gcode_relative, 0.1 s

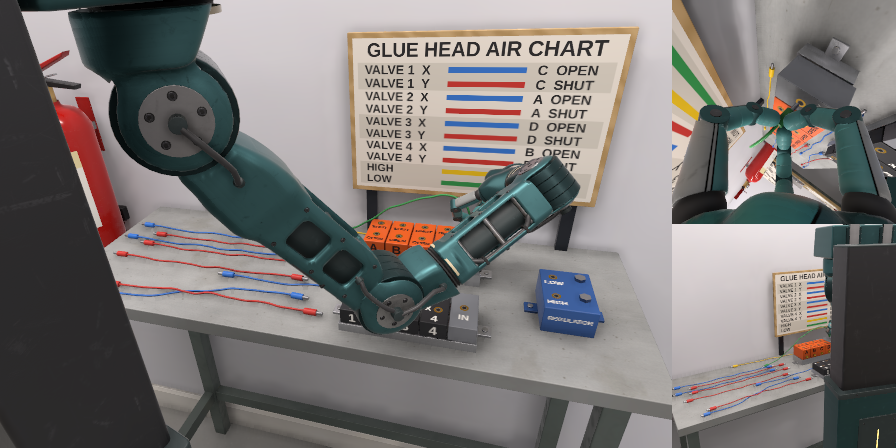R 557 -147 110, 27 59 -76, -95 3 -31, 8, tips 0 -14 136, 8 4 133, -12 7 136. Base. Camera -194 -362 534, 72 50 -48, 54 -84 -5

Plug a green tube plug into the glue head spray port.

G91 G1 X0.0 Y0.4 Z-2.0 A0.3 B0.7 C-0.8 S0.0
